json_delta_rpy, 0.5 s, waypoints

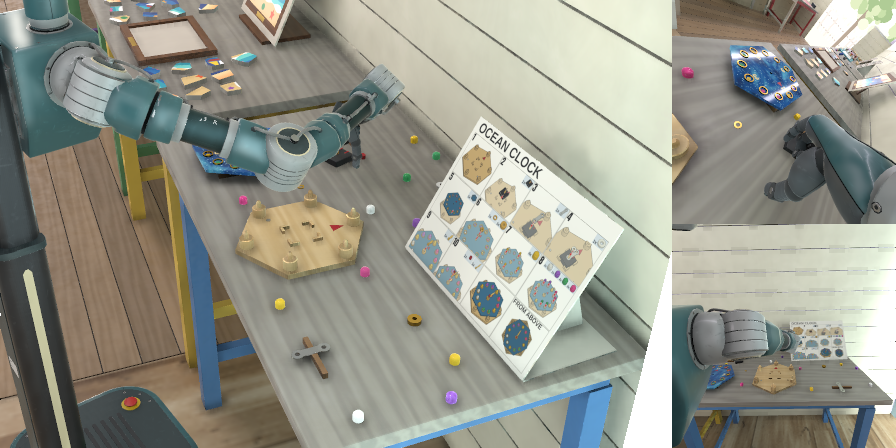R 600 -151 66, 1 0 -100, -8 100 0, 47, tips 15 4 124, 16 89 125, 6 44 75, -10 40 66, -21 39 60. Base. Camera -460 -1565 1049, 50 67 -55, 81 -59 0

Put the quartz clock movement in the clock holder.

{"arm": {"position": {"x": 51.7, "y": 83.2, "z": 9.8}, "rotation": {"roll": -0.1, "pitch": 0.0, "yaw": 0.9}, "index": {"index_x": 0.0, "index_y": 0.1, "index_z": 0.0}, "middle": {"middle_x": 0.0, "middle_y": 0.1, "middle_z": 0.0}, "ring": {"ring_x": -0.1, "ring_y": 0.1, "ring_z": 0.1}, "little": {"little_x": 0.8, "little_y": 0.0, "little_z": 0.1}}, "base": {"forward": 0.0, "left": -0.1, "turn_left": 0.0}}
